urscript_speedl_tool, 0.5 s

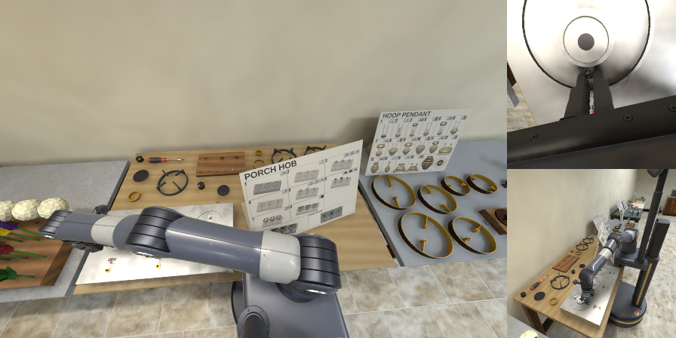R -532 698 155, 0 100 0, 96 0 28, 8. Base. Camera 778, 0 81 59, 100 0 0

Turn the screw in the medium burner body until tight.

speedl(in_tool([0.005, -0.010, 0.000, -0.01, 0.01, 1.73]), a=5)
rq_move(227)
set_base([0.000, 0.000, 0.000])
